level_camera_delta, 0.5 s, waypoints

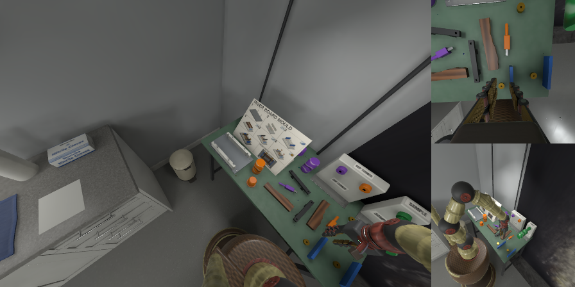R 497 729 7, -2 100 1, 58 2 -81, 30. Base. Camera 878, 0 83 55, 100 0 0

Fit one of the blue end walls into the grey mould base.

R519565473498497499500 B500500500
